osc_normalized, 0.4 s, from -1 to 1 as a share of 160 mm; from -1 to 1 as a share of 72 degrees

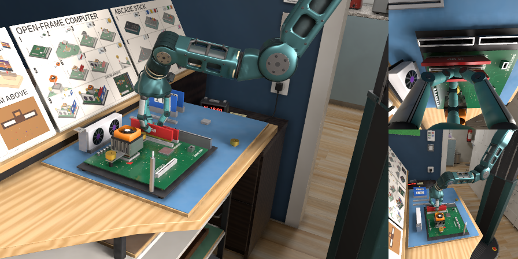R 507 -141 73, 0 3 -100, -48 88 3, 2, tips 0 -6 151, 6 3 151, -13 7 152. Base. Camera 478 946 563, -8 -91 -41, -100 5 7

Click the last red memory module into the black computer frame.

[0.005, -0.055, 0.150, 0.003, -0.005, 0.000, 0.92, 0.000, 0.000, 0.000, 0.000, 0.000, 0.000, 0.000, 0.000, 0.000, 0.000, 0.000, 0.000]
